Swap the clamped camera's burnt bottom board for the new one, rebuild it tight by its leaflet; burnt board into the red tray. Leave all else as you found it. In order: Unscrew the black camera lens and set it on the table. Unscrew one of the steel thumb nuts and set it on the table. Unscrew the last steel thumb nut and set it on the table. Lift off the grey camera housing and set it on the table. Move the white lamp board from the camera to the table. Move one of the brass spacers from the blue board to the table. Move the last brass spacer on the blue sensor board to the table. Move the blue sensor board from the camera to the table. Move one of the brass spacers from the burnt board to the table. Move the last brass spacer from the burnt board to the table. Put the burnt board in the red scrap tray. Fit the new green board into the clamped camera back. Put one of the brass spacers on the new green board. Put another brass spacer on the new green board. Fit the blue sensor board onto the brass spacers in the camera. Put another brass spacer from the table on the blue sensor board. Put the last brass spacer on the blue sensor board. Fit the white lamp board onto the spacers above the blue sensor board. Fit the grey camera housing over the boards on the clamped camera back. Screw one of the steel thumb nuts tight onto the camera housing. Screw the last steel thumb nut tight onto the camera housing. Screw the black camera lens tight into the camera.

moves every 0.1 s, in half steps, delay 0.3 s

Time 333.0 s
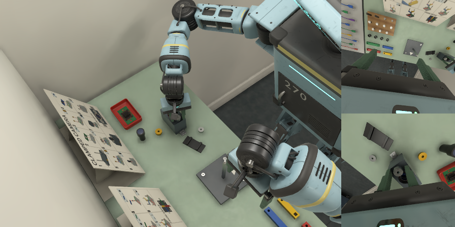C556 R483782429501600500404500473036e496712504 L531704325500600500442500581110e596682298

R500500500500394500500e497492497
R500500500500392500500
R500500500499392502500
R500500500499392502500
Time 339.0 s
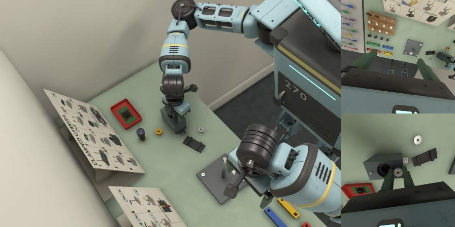C556 R483782429500600500546500411023e496710503 L531704325500600500442500581110e596682298

R500500500500608500500
R500500500500608500500
R500500500500608500500
R500500500500608500500e500500500
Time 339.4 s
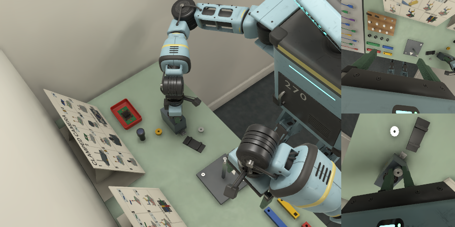C556 R483782429501600500476500403023e496711503 L531704325500600500442500581110e596682298

R500500500500604500500
R500500500500578500500
R500500500500548500500
R500500500500522500500
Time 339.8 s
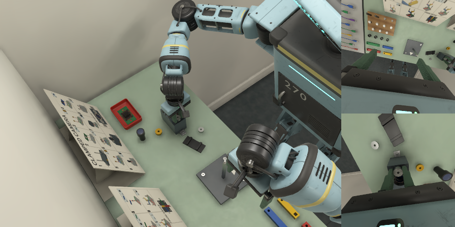C556 R483782429501600500413501451023e496712504 L531704325500600500442500581110e596682298

hold
hold
R500500500500500500513
hold
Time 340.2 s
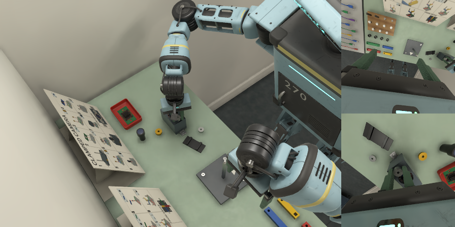C556 R483782429501600500402501481023e496712504 L531704325500600500442500581110e596682298

hold
hold
R500500500500496500500
R500500500500474500500
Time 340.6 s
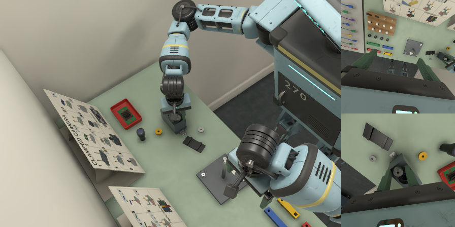C556 R483782429501600500402501481036e496712504 L531704325500600500442500581110e596682298

R500500500500450500500
R500500500500422500500e498492499
R500500500500402500500
R500498500500396500500
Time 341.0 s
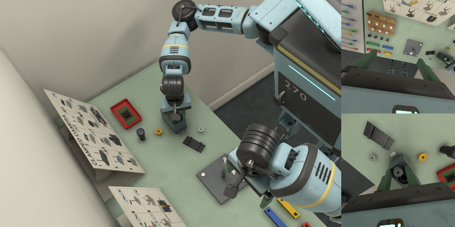C556 R483782429500600500405501468036e496712504 L531704325500600500442500581110e596682298

R500500500500392500500
R500500500500390500500e498492499
R500500500500392500500
R500500500500392500500
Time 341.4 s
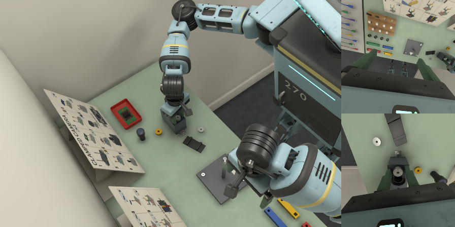C556 R483782429500600500452500412036e496711503 L531704325500600500442500581110e596682298

R500500500500394500500
R500500500500394500500
R500500500500392500500e498492499
R500500500500392500500
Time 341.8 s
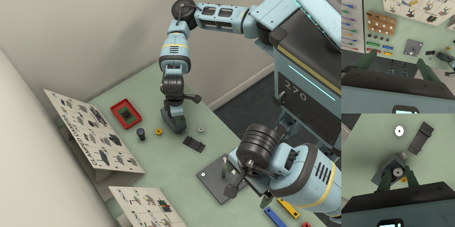C556 R483782429500600500532500405036e496710503 L531704325500600500442500581110e596682298

R498498499499392502500
R500500500500394500500
R500500500500394500500e499494497
R500500500500392500500
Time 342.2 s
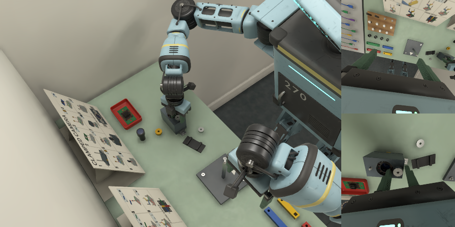C556 R483782429500600500595500469036e495709503 L531704325500600500442500581110e596682298

R500500500499390502500
R500502500502394501500
R500500500500392500500e497492497
R500500500500392500500
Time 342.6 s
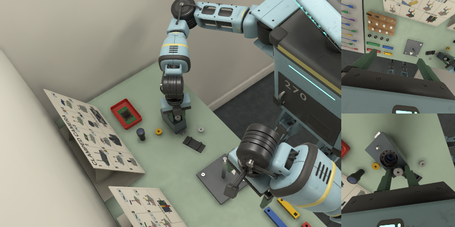C556 R483782429501600500592499539036e495709503 L531704325500600500442500581110e596682298

R500500500499392502500
R500498500500392500500
R500500500500392500500
R500500500500394500500e499492497
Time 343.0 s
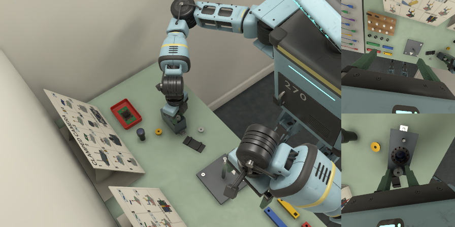C556 R483782429500600500524500597036e495708503 L531704325500600500442500581110e596682298

R500500500500392500500
R500500500500392500500
R500502500500398500500
R500500500499422502500
